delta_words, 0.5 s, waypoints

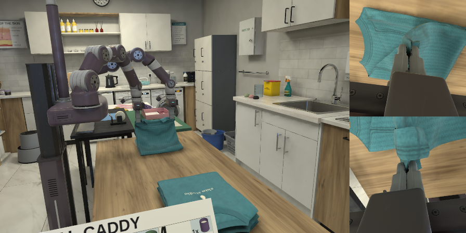R -251 371 1534, -1 100 -1, 29 0 -96, 6. L -35 368 1595, 1 100 0, 28 0 -96, 7. Base. Camera 1346, -1 22 97, 100 4 0

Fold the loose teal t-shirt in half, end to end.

R left 8 down 36 away 27 tipaway 0 close 2 L left 8 down 36 away 27 tipaway 0 open 1 B500500500
